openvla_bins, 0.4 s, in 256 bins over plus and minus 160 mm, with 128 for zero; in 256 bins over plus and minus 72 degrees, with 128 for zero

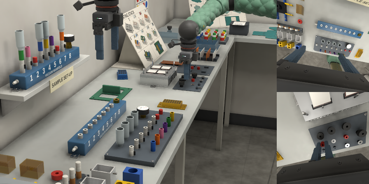R 216 -70 2052, 0 94 34, 35 -32 88, 13. L -92 -125 1378, 0 94 34, 31 -32 90, 110. Base. Camera 678, 0 -94 -34

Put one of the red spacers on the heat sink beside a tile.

75 95 126 128 148 135 18 128 128 128 128 128 128 255 128 128 128
